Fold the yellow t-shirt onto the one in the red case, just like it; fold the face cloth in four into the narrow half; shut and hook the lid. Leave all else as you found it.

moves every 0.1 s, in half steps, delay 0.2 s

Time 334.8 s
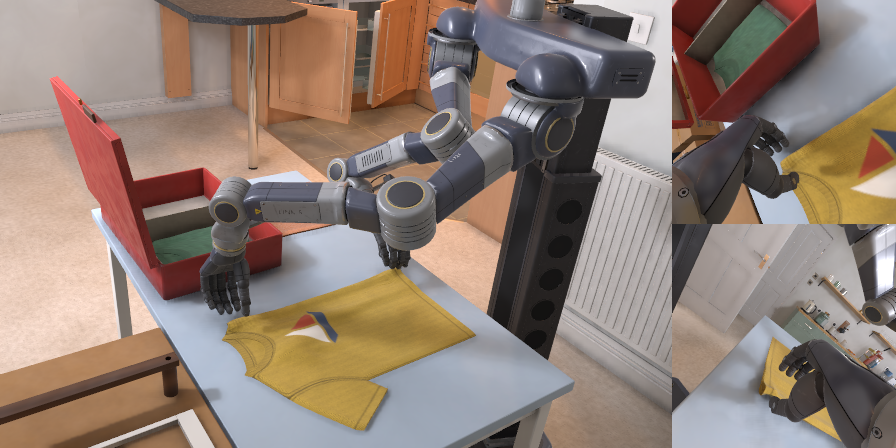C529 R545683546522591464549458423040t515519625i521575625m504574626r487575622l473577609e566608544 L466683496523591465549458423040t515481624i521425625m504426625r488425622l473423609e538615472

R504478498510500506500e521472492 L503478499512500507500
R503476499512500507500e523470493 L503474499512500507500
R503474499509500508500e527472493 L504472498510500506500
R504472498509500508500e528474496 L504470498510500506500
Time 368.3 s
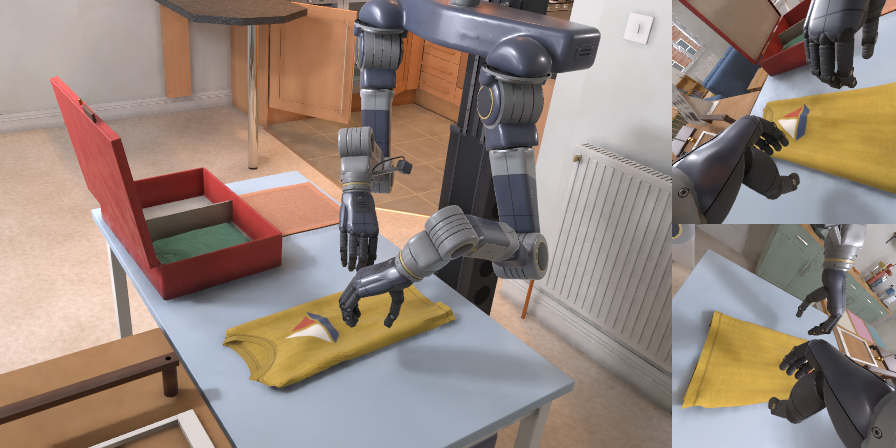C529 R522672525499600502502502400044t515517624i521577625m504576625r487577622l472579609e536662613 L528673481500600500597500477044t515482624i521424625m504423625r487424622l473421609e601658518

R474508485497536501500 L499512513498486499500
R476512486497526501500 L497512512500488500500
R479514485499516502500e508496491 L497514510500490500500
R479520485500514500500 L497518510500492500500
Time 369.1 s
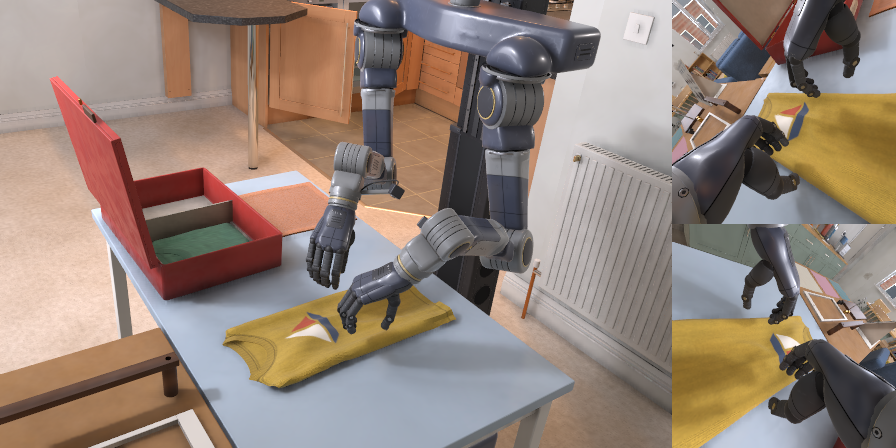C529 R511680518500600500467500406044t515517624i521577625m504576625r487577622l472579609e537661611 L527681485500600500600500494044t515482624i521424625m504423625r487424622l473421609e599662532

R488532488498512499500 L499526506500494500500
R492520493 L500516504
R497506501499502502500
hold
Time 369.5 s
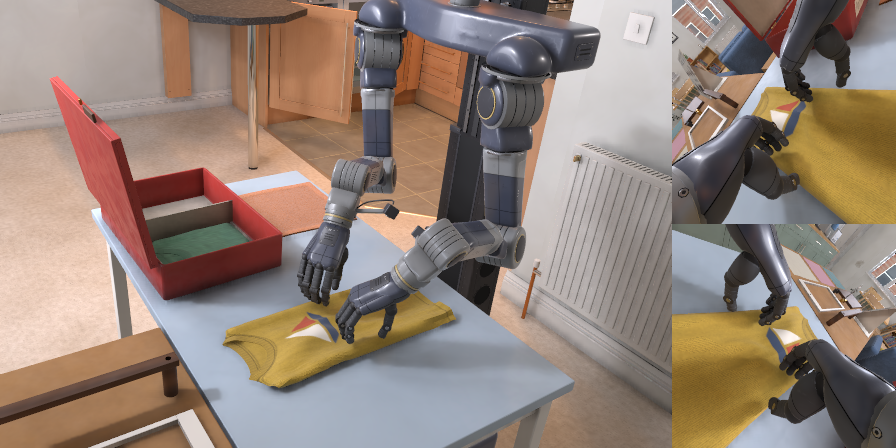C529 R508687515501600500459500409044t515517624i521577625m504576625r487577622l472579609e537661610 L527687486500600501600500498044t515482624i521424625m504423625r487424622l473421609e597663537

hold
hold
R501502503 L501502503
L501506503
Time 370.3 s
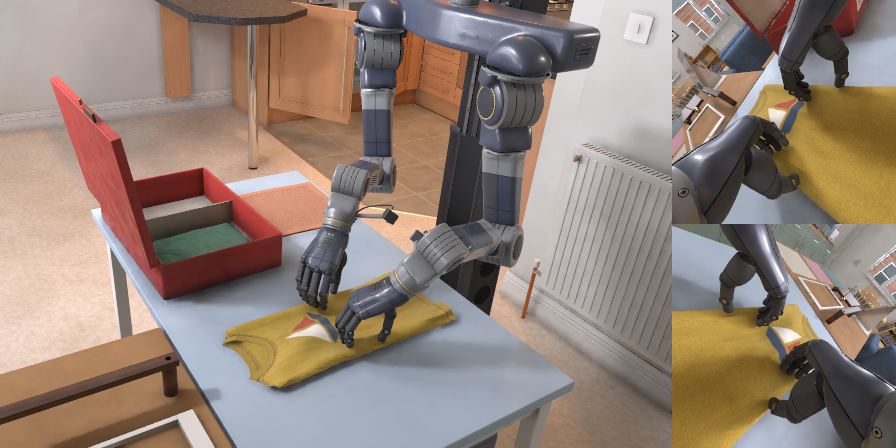C529 R508688515500600500459500409044t515517624i521577625m504576625r487577622l472579609e537661611 L527689486500600501600500498044t515482624i521424625m504423625r487424622l473421609e597663538

R502502501 L501506503
R502502501 L501506503
R501502503 L501506503
R499504502 L501508503
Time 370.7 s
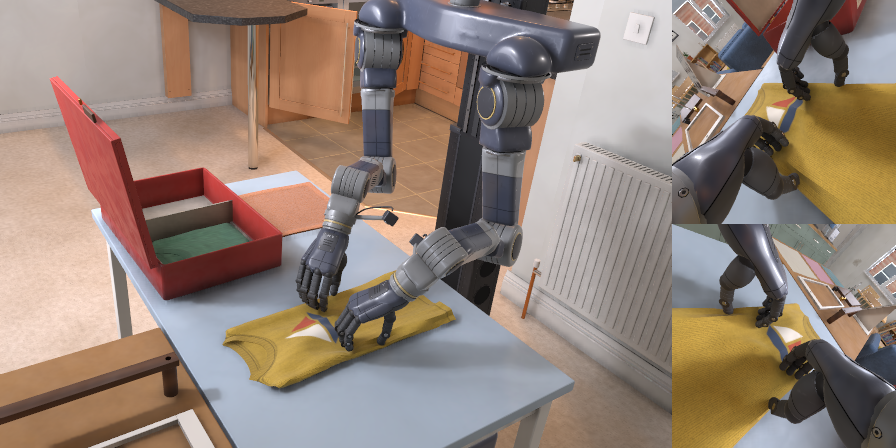C529 R509689515500600500459500409044t515517624i521577625m504576625r487577622l472579609e537661611 L527690486500600500600500498043t515482624i521424625m504424625r488424622l473421609e596664539

R499504502 L501508503
R501504503 Li500500501
R501506503 Lt499501501r500499500
R500506500
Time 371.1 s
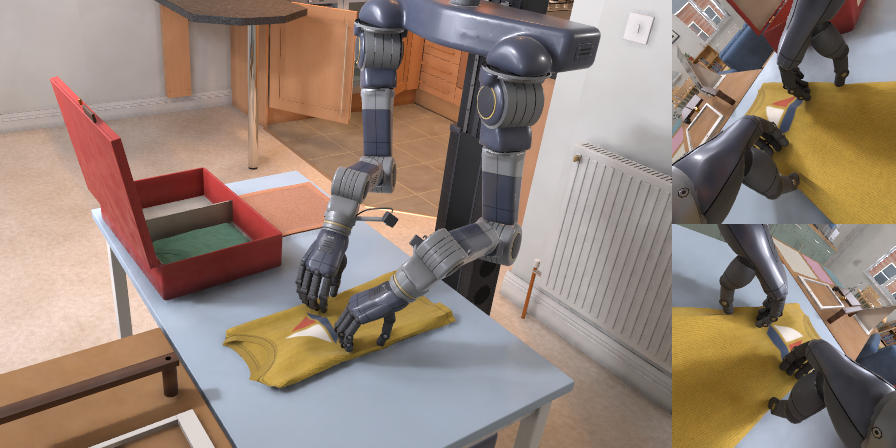C529 R508689515500600500459500409044t515517624i521577625m504576625r487577622l472579609e537661612 L527691486500600500600500498043t515482624i521424625m504424625r488424622l473421609e596664540

R500506500
R499506502 Li500499500m499499501
R501506503 Lt499502500
hold
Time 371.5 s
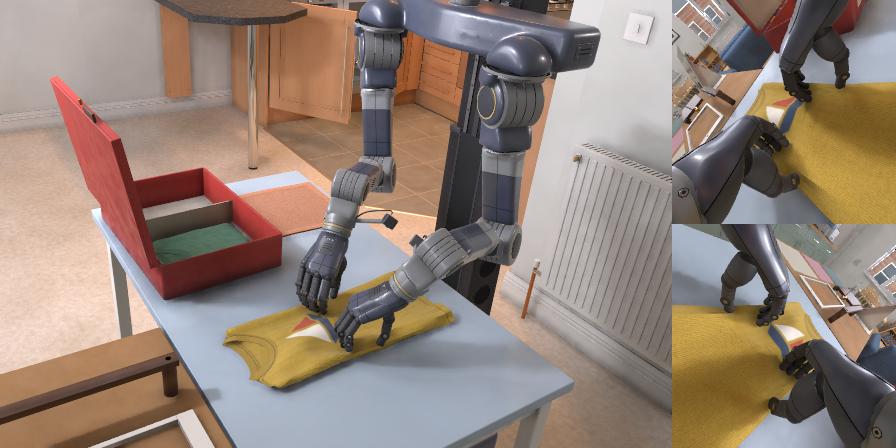C529 R508690515500600499459499409044t515517624i521576625m504576625r487577622l472579609e537661612 L527690486500600500600500498043t515482625i521424626m504424625r488423622l473421609e596664540

Ri500500501 Lt499502499i500499500m500499501
L502508501
Rm500501501
Rt500505500i500495500m500496500r500495500l500494500 Lt500496500i500505500m500504501r500505500l500506500
R502506501i500494500 L501508503
R502508501m500495500r500495500l500494500 Li500505500m500505500r500505500l500506500
R502508501t500504500i500494500m500496500r500495500l500494500 L501508505t500496500i500505500m500505500r500505500l500505500
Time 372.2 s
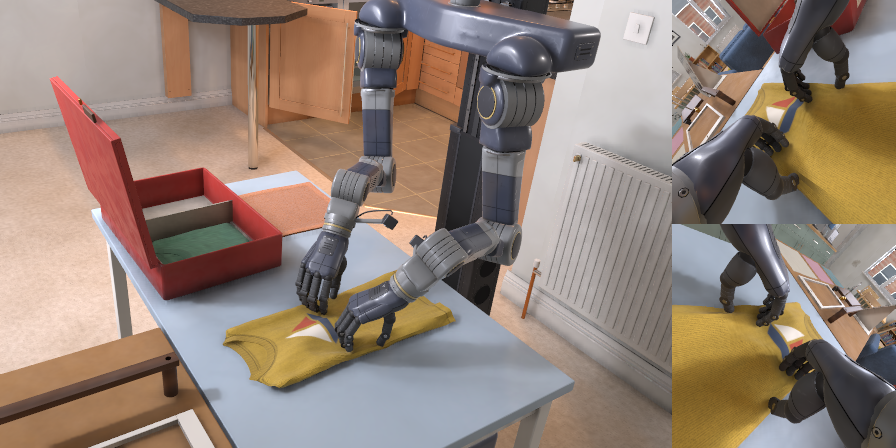C529 R508690515500600499459499409037t515520624i521573626m504573625r487572622l472574609e537661612 L526690486499600500600501498038t515480624i521428625m504427625r488427622l473426609e596664540

R503508502t500504500i500494499m500496500r500495500 Lt500496500i500505500m500505500r500505500l500505500
R503508502t500504500i500493499m500496500r500494500l500495500 L500506504i500505500m500504500r500505500l500505500
R503508502t500505500i500494500m500496500r500494500l500495500 L500508504t501496500i500506500m500504500r500505500l500505500
R503508502t500505500m500496500r500494500l500495500 L500508504t501495500i500506500m500504500r500505500l500505500
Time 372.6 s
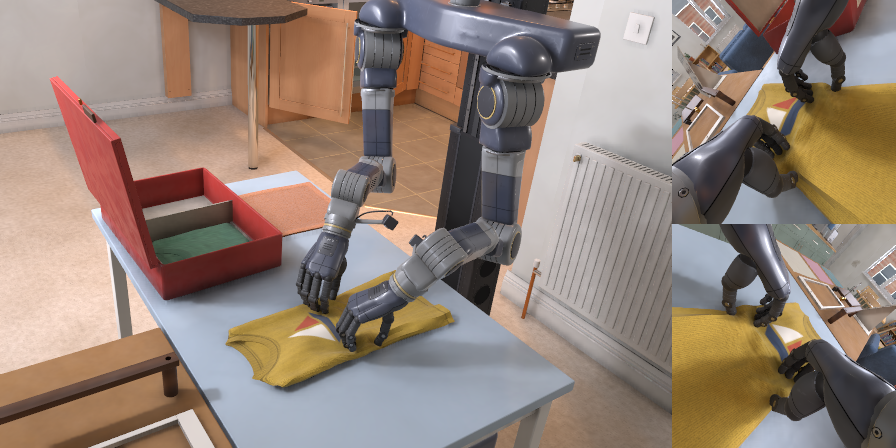C529 R509690514500600499459499409031t515522624i521568625m504568625r487567622l472568609e537661611 L526690486499600500600501498031t514478624i521432626m504432625r488432622l472432609e596664540

R503508502t500505500i500495500m500496501r500494500l500495500 L501506505i500506500m500504501r500506500l500505500
R503508502t500506500i500494500m500496501r500494500l500495500 Lt501495500i500506500m500504501r500506500l500505500
R503508502t501506500i500494500m500496500r500494500l500496500 L500508504t500495500i500506500m500504501r500506500l500505500
R503508502t501506500i500494500m500495500r500494500l500496500 L500508504t500495500i500507500m500505500r500506500l500505500
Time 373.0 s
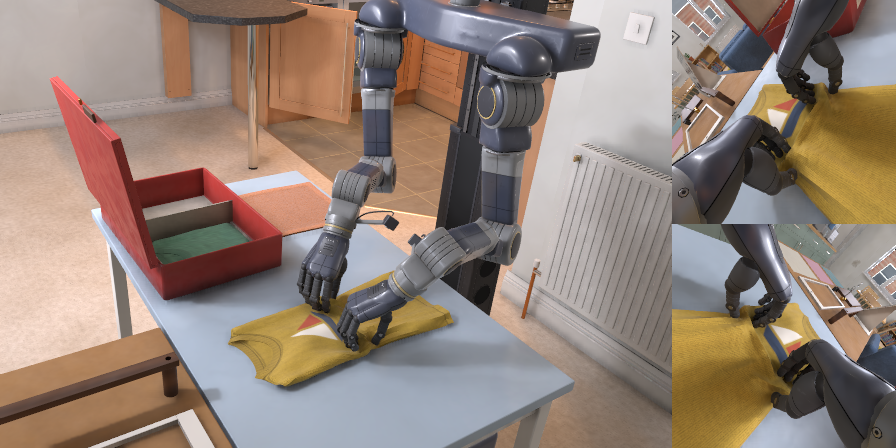C529 R509690514500600499459499409021t514527625i521563626m504563625r487560622l472562609e537661611 L526690487499600500600501498022t515474624i521438626m504437625r487438622l472438609e596664540

R503508502t500506500i500493500m500495500r500494500l500495500 L501506505t500494500i500507499m500505500r500506500l500505500
R503508502t500506499i500492499m500495500r500494500 L501506505t500494500i501507499m500505500r500506499l500505500
R503508502t500507500i500492499m500495500r500494499l501495500 Lt500494500i500507499m500505500r500506499l500505500
R503508502t500507500i500492499m500495500r500494499l501495500 L500506504t500493499m500505500r500506500l500505500
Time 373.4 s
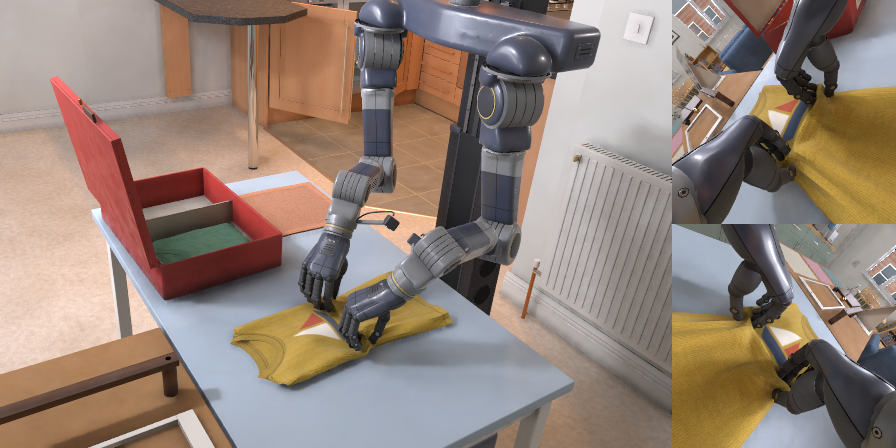C529 R509690513500600499459499409009t515532625i521556626m504557625r487552622l472556609e537661611 L526690487500600500600500498010t515469625i521446626m504444625r487446622l472445609e596664540

R503508502t500507500i500493499m500495500l500495500 Lt501492499i500506499m500505500r500505500l501505500
Rt501503499i500493498m500494500l500495500 Lt501497499i500506499m500505500r500504500
Ri500497499m500493499 Lm500505500
Rm500493499 Lm500506500l500501500
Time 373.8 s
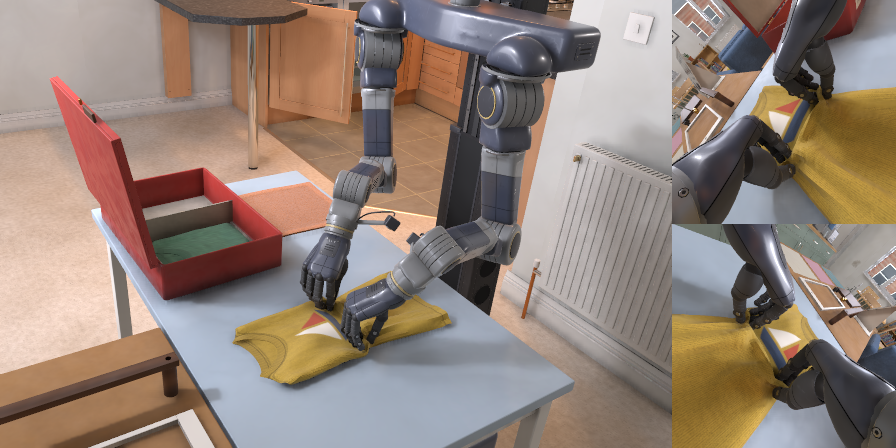C529 R509690513500600499459499409004t514532626i521551626m504553626r487547621l472550609e537661610 L525690488500600500600500498004t515468625i521449626m504448626r487452622l473450609e596664540

R502508504t501518496i500493498m500497498 Lt501485497i499505498m501502499
Rt503531489i499486494m501495496 Lt503472491i499512495m501504497
Rt505542481i498480491m501492494 Lt505460482i498518491m501508494
Rt505542480i496479490m501489494 Lt505460481i497519491m501510495
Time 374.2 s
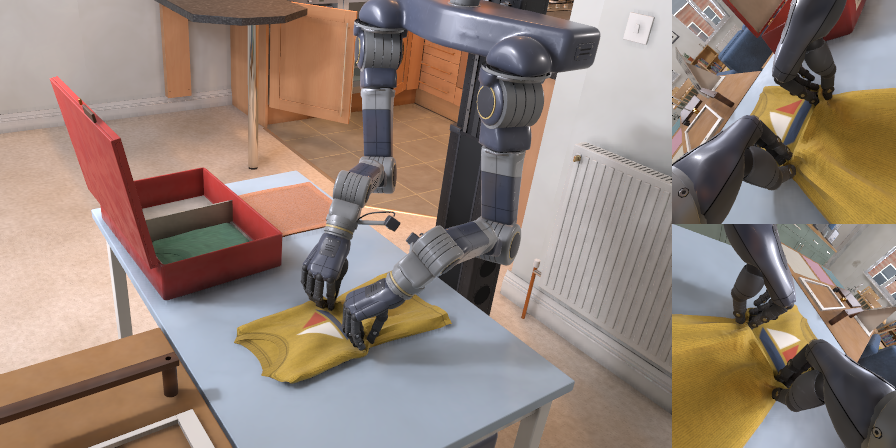C529 R509690513500600499459499409002t515534626i523551626m504552626r487547621l472549609e537661610 L525690488500600500600500498002t515468625i522452625m504450625r487453622l472451609e596664540

L501506503
Ri497479490 Li497520490
hold
R499506502 L500504500
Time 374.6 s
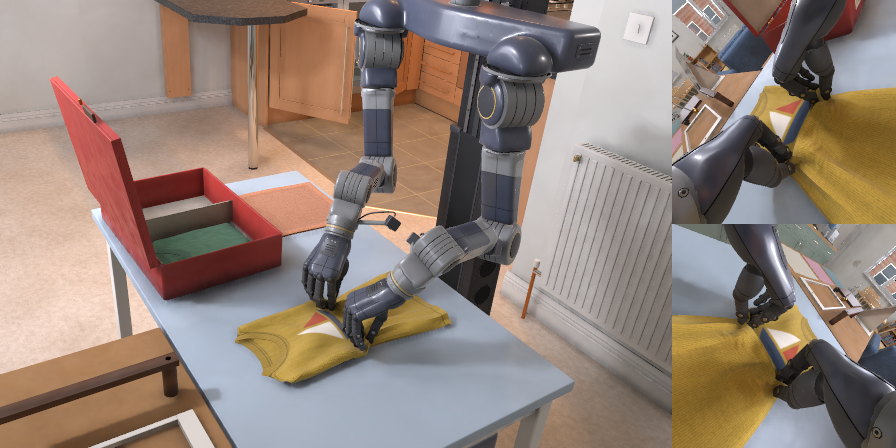C529 R510690513500600499459499409002t514535626i521551626m504553626r487547621l472549609e537661610 L526690488500600500600500498001t514466625i521450625m505450625r487452622l472451609e596664541

R496498502 L500496500i497521490
R495488501 L496486500500498500500
R494482499 L494478499
R494476499i497478489 L494476499t505461481m500511494
R492474498500500500500 L495474497
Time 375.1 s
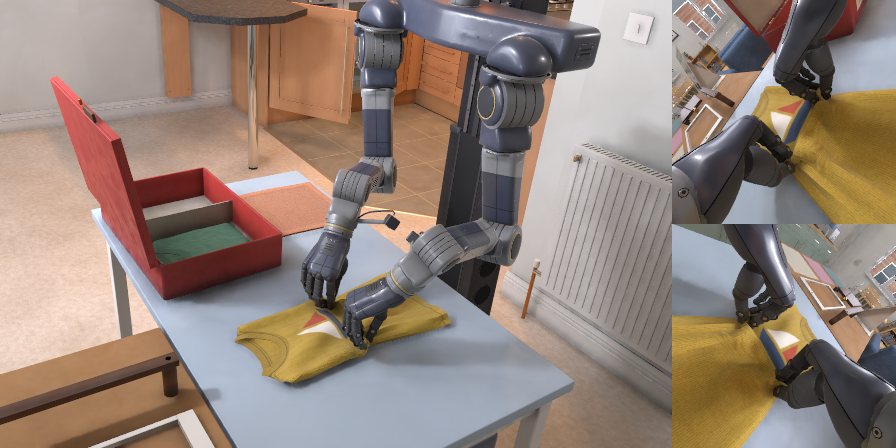C529 R509689513500600500459500409002t514535626i521551626m504553626r487547621l472549609e537660609 L525689487500600500600500499000t515465625i522450625m505449626r487452622l472451609e596664538

R491474495 L491474495
R489474496 L490474494
R487474495m501487493 L487474495
R484472493 L484472493
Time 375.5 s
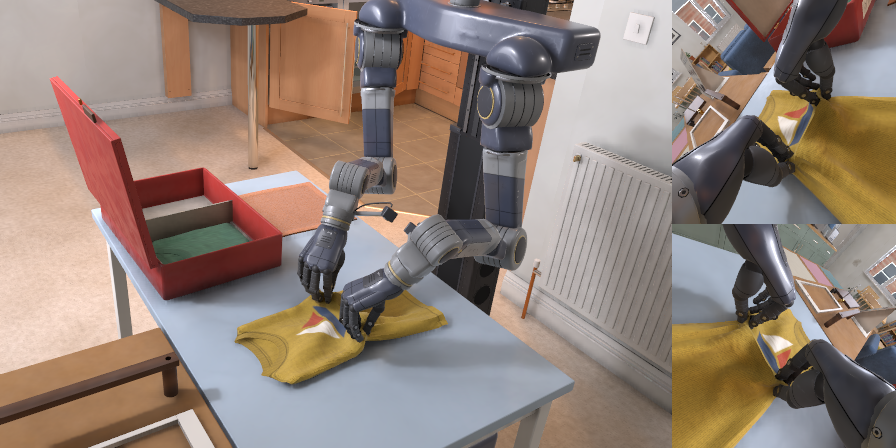C529 R506683511500600500459500409002t514536626i522551626m504554627r487547621l472549609e536659605 L523682486500600500600500499000t515465625i522450625m506449626r487452622l472451609e598663532

R482472492 L483472490
R481472489 L480470490
R479470488 L478470489
R477470488 L478470487i496521489
